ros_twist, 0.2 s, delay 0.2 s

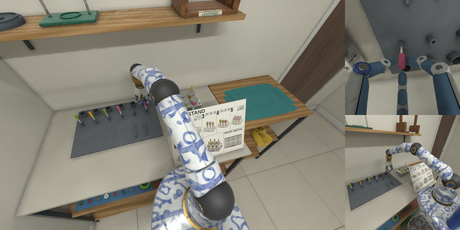R 694 160 120, 17 0 -99, 61 79 11, 28, tips 0 -22 146, 19 11 147, -19 11 147. Base. Head -14 50. Camera 15 133 763, 62 -15 -77, -23 -97 0

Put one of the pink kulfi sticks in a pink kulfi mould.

twist: {linear: {x: -0.001, y: -0.002, z: -0.007}, angular: {x: 0.00, y: 0.00, z: 0.00}}
gripper: {position: 0.014}
thumb: {thumb_x: 0.000, thumb_y: 0.014, thumb_z: 0.000}
index: {index_x: -0.005, index_y: -0.003, index_z: 0.004}
middle: {middle_x: 0.005, middle_y: -0.003, middle_z: 0.004}
cmd_vel: {linear: {x: 0.000, y: 0.000}, angular: {z: 0.00}}
head: {pan: 0.00, tilt: 0.00}
